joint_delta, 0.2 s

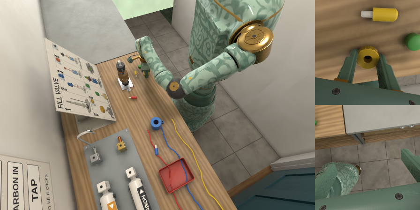R joints -25 74 72 142 -125 127 -22, 305 -379 293, 42 10 -90, 30 -95 4, 110. L joints 66 9 -78 90 98 -118 -75, 425 -15 13, 1 0 -100, -20 -98 0, 33. Torso joints 343. Base. Camera 497 585 725, -11 -46 -88, -97 22 1

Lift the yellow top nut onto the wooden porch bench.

R500501500500500500500500 L499501499501498501500520 B500500500
